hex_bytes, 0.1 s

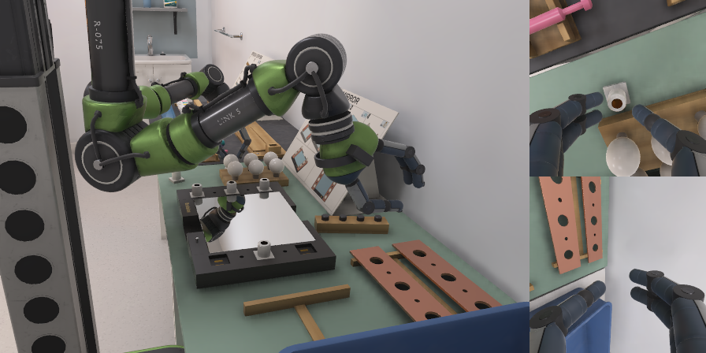R 214 260 607, 80 57 16, 51 -80 30, 27, tips 0 -23 145, 12 22 147, -12 22 146. L -92 447 1310, 0 100 0, 99 0 -15, 33, tips 0 26 145, 12 -25 147, -12 -25 147. Base. Camera 505, 1 37 93, 100 -3 0

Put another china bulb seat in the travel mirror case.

800800800800800800C878008008008008008008008008008077FC843800800800BC3800800800800800800800800800800800800
